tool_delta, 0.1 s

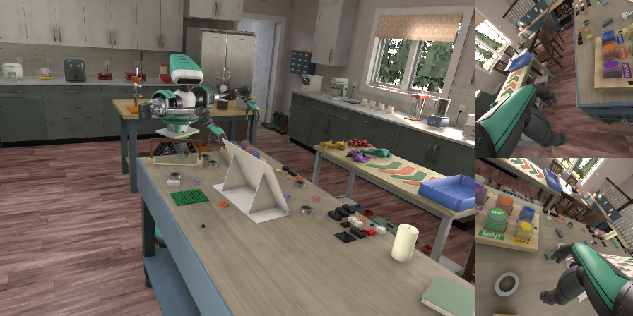R -69 619 1886, 0 100 0, 99 0 -15, 68, tips 15 5 125, 24 88 126, 7 89 126, -10 40 66, -21 39 60. L 151 577 2423, -1 100 0, -83 -1 55, 65, tips 15 -7 124, 24 -86 126, 6 -87 125, -10 -41 66, -21 -39 60. Base. Camera 770, 3 34 94, 100 -8 0

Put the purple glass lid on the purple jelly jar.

R452470499501500516501t500500500i500500500m500500500r500500500l500500500 L500500500500500500501t500500499i500500500m500500500l500500499 B500500500
